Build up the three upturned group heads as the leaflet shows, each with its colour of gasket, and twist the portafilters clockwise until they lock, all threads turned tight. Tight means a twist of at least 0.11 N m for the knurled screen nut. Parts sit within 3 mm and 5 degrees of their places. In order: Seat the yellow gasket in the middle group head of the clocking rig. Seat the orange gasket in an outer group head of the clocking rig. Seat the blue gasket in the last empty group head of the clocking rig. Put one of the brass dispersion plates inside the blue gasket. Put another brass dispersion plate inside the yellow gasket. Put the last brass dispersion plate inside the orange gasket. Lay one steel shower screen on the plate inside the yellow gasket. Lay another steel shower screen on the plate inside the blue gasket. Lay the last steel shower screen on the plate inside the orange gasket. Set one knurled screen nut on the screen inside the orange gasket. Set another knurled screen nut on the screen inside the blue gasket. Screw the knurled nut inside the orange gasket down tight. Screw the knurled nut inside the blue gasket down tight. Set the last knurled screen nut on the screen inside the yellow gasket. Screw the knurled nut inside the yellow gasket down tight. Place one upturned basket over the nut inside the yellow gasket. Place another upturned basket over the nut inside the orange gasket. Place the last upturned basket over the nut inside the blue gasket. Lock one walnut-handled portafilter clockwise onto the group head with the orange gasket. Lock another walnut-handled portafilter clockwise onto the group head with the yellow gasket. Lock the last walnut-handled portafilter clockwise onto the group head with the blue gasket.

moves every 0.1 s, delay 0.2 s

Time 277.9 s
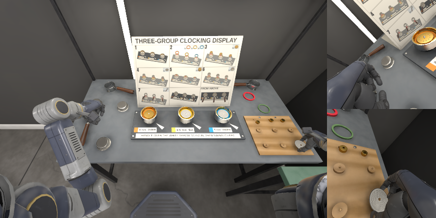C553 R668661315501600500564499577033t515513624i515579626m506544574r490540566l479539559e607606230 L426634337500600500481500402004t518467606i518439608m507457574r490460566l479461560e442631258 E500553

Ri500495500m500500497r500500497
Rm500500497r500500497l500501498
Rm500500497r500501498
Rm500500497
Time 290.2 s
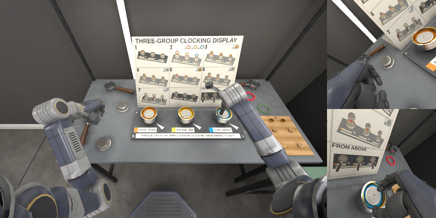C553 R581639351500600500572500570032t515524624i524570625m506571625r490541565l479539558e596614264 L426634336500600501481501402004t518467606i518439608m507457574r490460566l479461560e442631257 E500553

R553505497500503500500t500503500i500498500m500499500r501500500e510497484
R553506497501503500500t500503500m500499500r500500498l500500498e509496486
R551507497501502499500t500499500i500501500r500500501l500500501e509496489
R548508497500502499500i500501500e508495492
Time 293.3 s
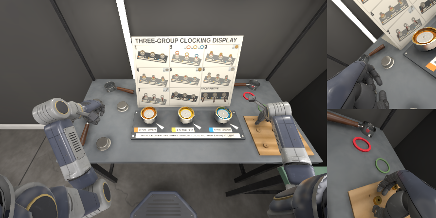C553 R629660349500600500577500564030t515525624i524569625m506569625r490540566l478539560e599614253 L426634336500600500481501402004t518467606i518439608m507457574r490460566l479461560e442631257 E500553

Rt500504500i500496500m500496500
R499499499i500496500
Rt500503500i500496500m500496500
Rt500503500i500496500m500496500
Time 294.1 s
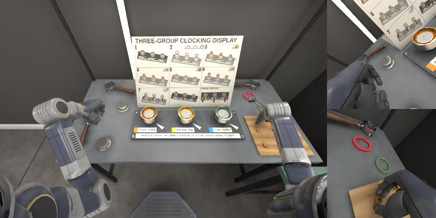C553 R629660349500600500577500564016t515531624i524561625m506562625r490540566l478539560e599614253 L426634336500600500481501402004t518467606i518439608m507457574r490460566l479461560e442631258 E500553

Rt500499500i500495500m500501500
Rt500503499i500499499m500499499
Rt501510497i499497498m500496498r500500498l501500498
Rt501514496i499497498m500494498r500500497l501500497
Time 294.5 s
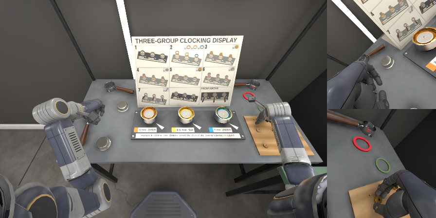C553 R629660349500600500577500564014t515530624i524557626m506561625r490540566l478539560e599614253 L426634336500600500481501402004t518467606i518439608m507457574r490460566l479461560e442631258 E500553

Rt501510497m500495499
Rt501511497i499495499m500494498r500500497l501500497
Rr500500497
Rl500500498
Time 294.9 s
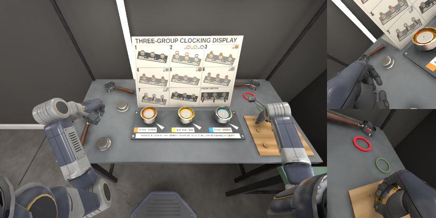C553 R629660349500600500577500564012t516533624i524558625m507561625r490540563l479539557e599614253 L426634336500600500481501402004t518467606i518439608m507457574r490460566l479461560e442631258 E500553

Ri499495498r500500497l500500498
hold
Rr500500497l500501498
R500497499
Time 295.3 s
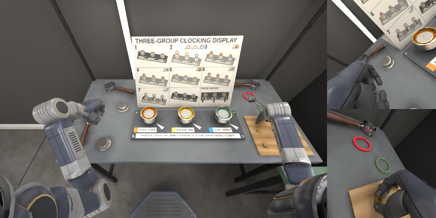C553 R629660349500600500577500564011t516533624i524558625m507560625r491540560l479539554e599614253 L426634336500600500481501402004t518467606i518439608m507457574r490460566l479461560e442631258 E500553

R500494499
R499489499500499500500r499501498l500501498
R497483499500498500500e507494500
R493474499500494500500e509492499
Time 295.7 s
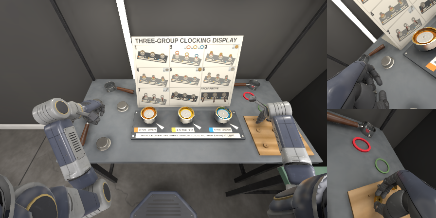C553 R629658349500600500576500565011t516533624i524558625m507560625r490540558l479540552e600614253 L426634336500600500481500402004t518467606i518439608m507457574r490460566l479461560e442631257 E500553

R486468499500490500500r500502499l500501499e508492498
R473467500500488500500e506494499
R460471501500486500500t501512496m499493497e504497501
R453478502500485500500t501513496r500501500e501499503
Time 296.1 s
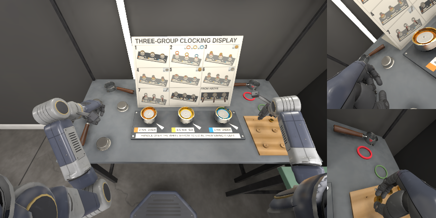C553 R622646349500600500567500574011t516533624i524558625m507560625r490542556l478542551e603611252 L426634336500600501481501402004t518467606i518439608m507457574r490460566l479461560e442631257 E500553

R449485502500485501500t501515495i499494498m499492496e498501504
R446492501500485501500e496503505
R447496501500485500500t501516495i499493498m500491497e495503507
R447498501500485500500m500494498e494503509
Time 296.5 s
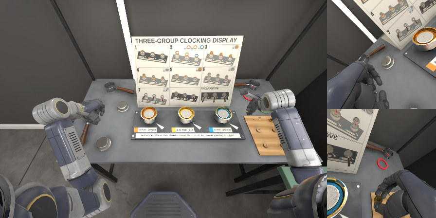C553 R601638350500600501549499587006t516536623i523556624m506558624r490543556l478542551e602612253 L426634336500600500481500402004t518467606i518439608m507457574r490460566l479461560e442631258 E500553

R446499501500485500500i499496499e494502511
R446500501500485501500t499492504i501501501m500502503r500497510l501497509e495501513
R447500502500485501500t499494503i501499501m500501503
R454499501500486500500t499496503m500500502
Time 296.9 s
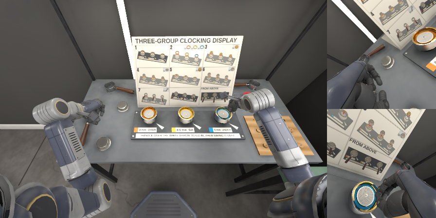C553 R577638351500600501527499596000t516543621i523554624m506553623r490542558l478541552e600613257 L426634336500600501481501402004t518467606i518439608m507457574r490460566l479461560e443631257 E500553

R474499500t500502501i500497501m500496501
Ri500497500
R501500499500500501500t500503500i500498500m500499500
Rt500507498i499496499m500497498r500501499l500500499
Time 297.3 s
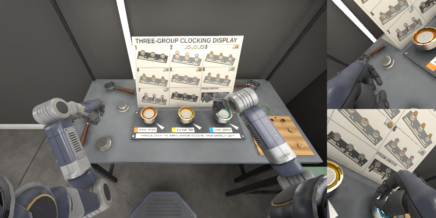C553 R565638352500600500515500599000t515540624i524552626m506551626r490540566l479539560e599613261 L426634336500600500481500402004t518467606i518439608m507457574r490460566l479461560e443631257 E500553

Rt501514495i498493497m499494496r500500497l500500497
R500499499t502517493i497491496m499492496l501500497
R503499500500499500500t502513495i498494498m500495497l501500499
R509498501500497500500t501500499i500505500m501505500r500500501
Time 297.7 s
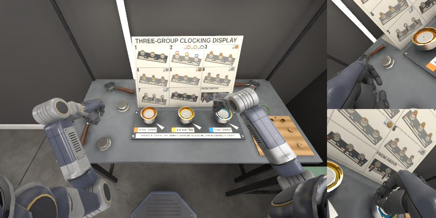C553 R565638352500600500515500599000t515544624i524550625m506550624r490540564l479539557e598613261 L426634336500600501481501402004t518467606i518439608m507457574r490460566l479461560e442631257 E500553

R519497502500495500500t500485501i501514501m501516501r500500502l500500502
R528497504500493500500t500481501i501516501m500518501
R536498507500490500500i500515500r500500502
R543500508500488500500t500491500l500500501e517485493
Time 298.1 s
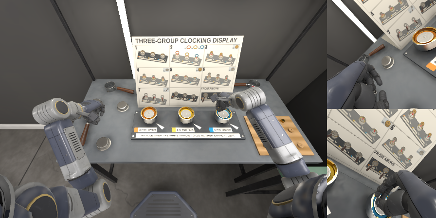C553 R573637353500600500508500600014t515533624i524561626m507563625r490540565l479539558e601611259 L426634336500600500481501402004t518467606i518439608m507457574r490460566l479461560e443631257 E500553

R545502508501488500500e516485494
R543506508501489500500
R535511506500490500500
R524516504500491499500
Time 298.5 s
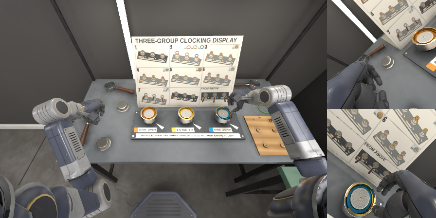C553 R592639357500600500490500599029t515525624i524569625m506569625r490540566l479539559e607605256 L426634336500600500481501402004t518467606i518439608m507457574r490460566l479461560e442631258 E500553

R514517502501493499500
R506514500501495500500
R501509499
R499503499500499500500
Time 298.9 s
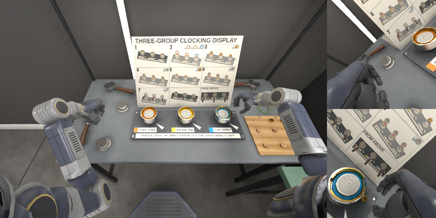C553 R599646358500600500479500598030t515525624i524569625m506569625r490540566l479539559e607605256 L426634336500600500481501402004t518467606i518439608m507457574r490460566l479461560e442631257 E500553

R499500499
hold
hold
R497502499500501499500
R494506500500502499500
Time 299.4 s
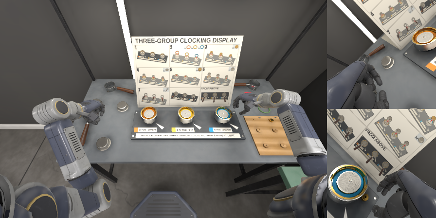C553 R599647359500600500478500597030t515525624i524569625m506569625r490540566l479539559e607606257 L426634336500600500481501402004t518467606i518439608m507457574r490460566l479461560e442631257 E500553

R491510500
R490512500e497503501
R491514500
R493514500
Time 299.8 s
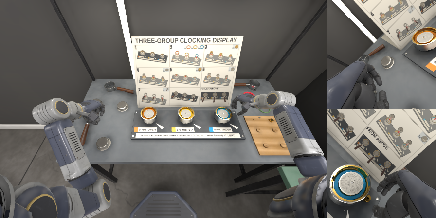C553 R597651359500600500479500598030t515525624i524569625m506569625r490540566l479539559e606607257 L426634336500600500481500402004t518467606i518439608m507457574r490460566l479461560e442631258 E500553

R495512499
R497510499
R499509499
R500506499
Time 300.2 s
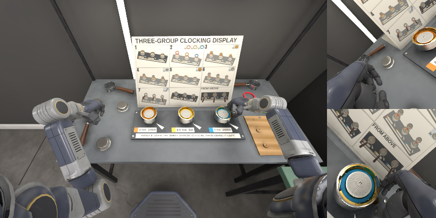C553 R594657359500600500480500598030t515525624i524569625m506569625r490540566l479539559e604609257 L426634336500600500481501402004t518467606i518439608m507457574r490460566l479461560e442631257 E500553

R499503499
hold
hold
Rt500504500i500496500m500495500
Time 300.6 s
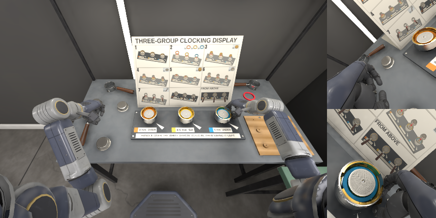C553 R594659359501600500479500598030t515525624i524569625m506569625r490540566l479539559e603610257 L426634336500600500481501402004t518467606i518439608m507457574r490460566l479461560e442631257 E500553

R500499499t500505500i500495500
Ri500495500m500495500
Rt500504500i500495500m500494500
Rt500503500i500495500m500495500
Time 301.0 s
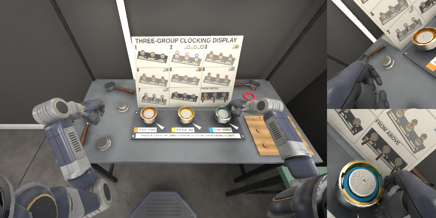C553 R594659359501600500479500598021t515529624i524565625m506564625r490540566l479539559e603610257 L426634336500600500481501402004t518467606i518439608m507457574r490460566l479461560e442631257 E500553

Rt500503500i500495500m500494500
Rt500499500i500495500m500499499
Ri500495500m500500499
Ri500494500
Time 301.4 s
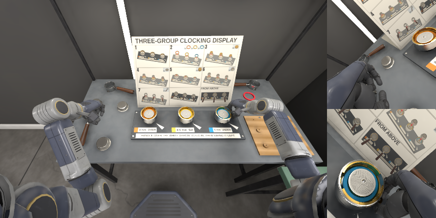C553 R594659359501600500479500598014t515530624i524559626m506560626r490540566l479539559e603610257 L426634336500600500481501402004t518467606i518439608m507457574r490460566l479461560e442631257 E500553

Rt500503499i499499499m500498499
Rt501510498i499498499m500496499r500501498l500501499
Rr500500497l501500497
Ri499497499
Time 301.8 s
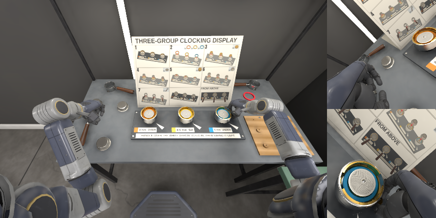C553 R594659359501600500479500598013t515530624i524557625m506560625r490540566l479539559e603610257 L426634336500600500481501402004t518467606i518439608m507457574r490460566l479461560e442631257 E500553

Rt500509498i499495498m499495498r500500497l501500497
Rt500510497i499494497m499493497r500500497l500500497
Ri499495498r500500497
Rt500512497i499495499r500500497l500500498
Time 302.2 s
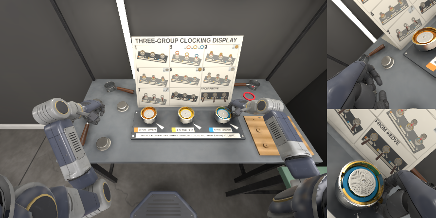C553 R594659359501600500479500598012t515532624i524557625m506560625r490540562l479539555e603610257 L426634336500600500481501402004t518467606i518439608m507457574r490460566l479461560e442631258 E500553

Ri499495499r500500497l500501498
R499497499
R499494499
R500489499r499501498l500501499
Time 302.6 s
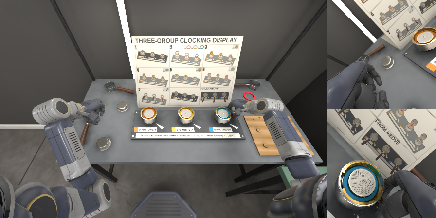C553 R594659359501600500479500598011t515532624i524556625m506559625r491540558l479540553e603610257 L426634336500600500481501402004t518467606i518439608m507457574r490460566l479461560e442631257 E500553

R500482499
R499472499500498500500
R498463498500497500500r500502499l500501499e513484505
R496455496500496500500
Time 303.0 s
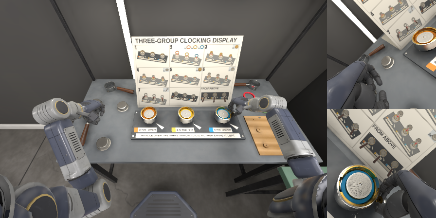C553 R594651359501600500478500598011t515532624i524556625m506559625r490541557l478541552e605608257 L426634336500600500481500402004t518467606i518439608m507457574r490460566l479461560e442631257 E500553

R493450494500495500500
R485452489500495500500t500512496m500493497r500501499
R475460483499495500500t500514495i499493497m500492497
R463477482499495501500t501516495e503495501
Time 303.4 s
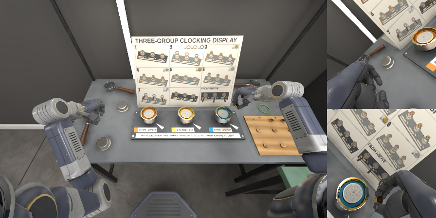C553 R590631357501600500472500596011t515532624i524556625m506559625r490542556l478542551e610601258 L426634336500600500481500402004t518467606i518439608m507457574r490460566l479461560e442631257 E500553

R452492485500494501500i498493497m500491496e498501504
R447499490500494500500t501516495e494504511
R445500495500495500500t501514496i499494498m500492497e492503518
R445500499500495500500t501515495m499491496
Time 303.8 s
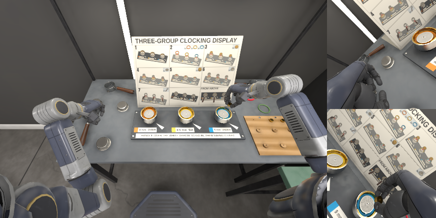C553 R571625351501600500464500593011t515532624i523556625m507559625r490543556l478542551e610601260 L426634336500600500481501402004t518467606i518439608m507457574r490460566l479461560e442631258 E500553

R445500500500495500500t501511497i499496499m499493497
R445499501500495501500
R446499502500495501500e485497531
R446499502500495500500i499495498e483494533
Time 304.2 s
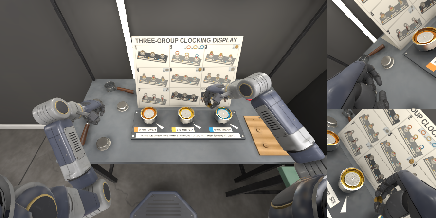C553 R547625351500600500457500590011t515532624i523557625m506559625r490543556l478542551e605602271 L426634336500600500481500402004t518467606i518439608m507457574r490460566l479461560e442631257 E500553

R446500502500495500500e479495534
R446500502500495500500e476495533
R446499502501495500500e473495532
R447499503501495500500e470494530
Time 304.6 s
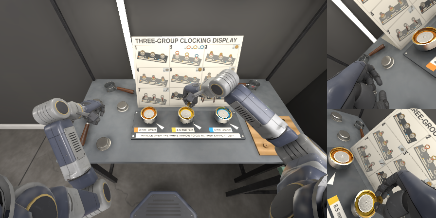C553 R523626352501600499450501587011t515532624i523556625m506559625r490543556l478542551e596599286 L426634336500600500481500402004t518467606i518439608m507457574r490460566l479461560e443631257 E500553

R447502502500495501500t500512496e468494528
R447505502500495501500e466495525
R448509502501495500500t500514496i499494498m500492497e464497521
R453515502501495500500t501515495i499493498m500491496e467499515
